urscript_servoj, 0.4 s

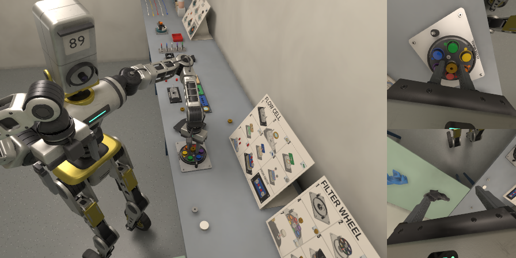R joints 159 47 -119 98 -43 109 -132, 327 -236 1313, 0 0 -100, 0 100 0, 110. L joints 61 79 -82 126 73 -77 144, 318 314 901, 0 0 -100, -100 -9 0, 34. Torso joints 462. Base. Camera 769 -427 1833, -38 62 -68, 84 55 3
servoj([2.7744, 0.8117, -2.0765, 1.7181, -0.7426, 1.8957, -2.3070]) # right
rq_move(0) # right
servoj([1.0709, 1.3763, -1.4381, 2.1957, 1.2815, -1.3383, 2.5080]) # left
rq_move(177) # left
set_torso([0.462])
set_base([0.000, 0.000, 0.0000])

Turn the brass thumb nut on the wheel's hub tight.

servoj([1.0634, 1.3762, -1.4315, 2.1956, 1.2814, -1.3387, 2.6047]) # left
rq_move(255) # left
